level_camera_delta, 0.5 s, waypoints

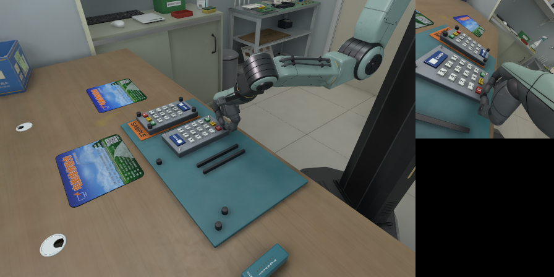R 46 482 667, 1 100 0, -44 0 90, 2, tips 22 41 129, 24 70 131, 8 54 76, -13 52 67. Base. Camera 522, -2 62 78, 100 2 0

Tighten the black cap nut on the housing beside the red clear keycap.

R499500502500417502502t501499500i500503500m500498509r500497508 B500500500
